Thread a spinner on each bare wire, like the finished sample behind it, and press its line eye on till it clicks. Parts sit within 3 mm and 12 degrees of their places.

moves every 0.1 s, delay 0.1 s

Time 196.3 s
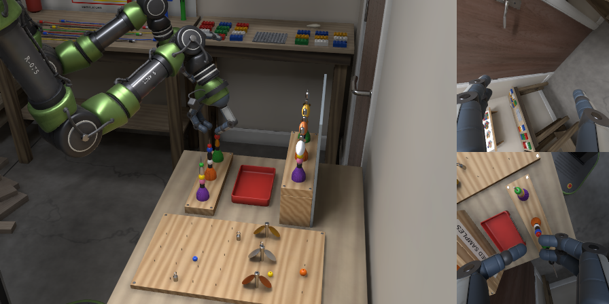C532 R491666541498600502413497549017t500483629i512516631m488516630e418634490 L482651627576556533448583478126t500575645i512426647m488426647e374636580

R521483441499495499500
R522492439499495499500
R522498439499495499500
R522504439499495498500
R521508440499495498500
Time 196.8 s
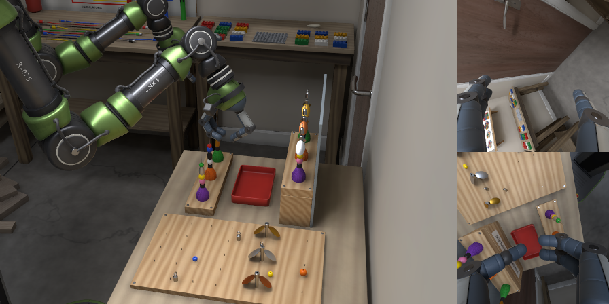C532 R501658516499600501410499543017t500483629i512516631m488516630e417636482 L482650627576556533448583478126t500575645i512426647m488426647e374636580

R521513440499495498500
R521516441499495498500
R520521442499495498500
R520524444499495498500
R519528446499495498500
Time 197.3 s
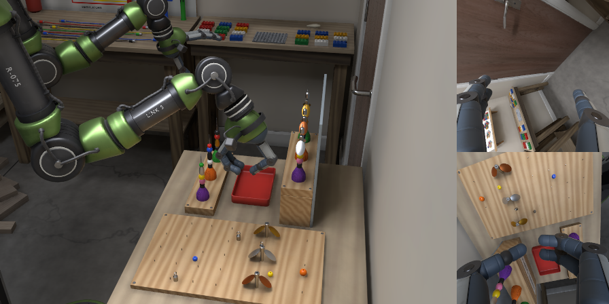C532 R511665489501600500406501535017t500483629i512516631m488516630e415637474 L482650627576556533448583478126t500575645i512426647m488426647e375636580

R518533448499495498500
R517538451499495498500
R515543456499496498500
R513548463499497498500
R509549472
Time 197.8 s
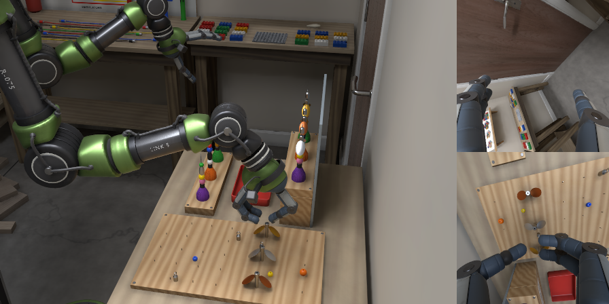C532 R520680466503600499404503528017t500483629i512516631m488516630e416637470 L482650627576556533448583478126t500575645i512426647m488426647e375636580

R506543482500498499500
R503533491500499499500
R500522496
R499514499
R499507500
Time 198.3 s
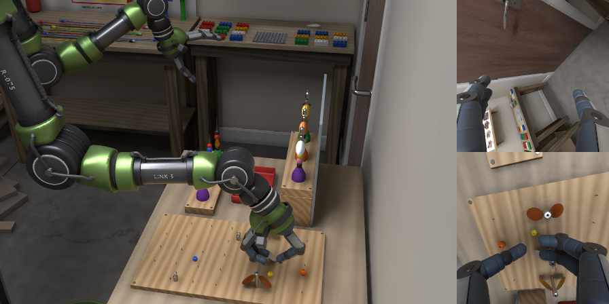C532 R523698458504600499403504526017t500483629i512516631m488516630e418637468 L482650627576556533448583478126t500575645i512426647m488426647e375636580

R499503500
hold
hold
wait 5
R499499501
hold
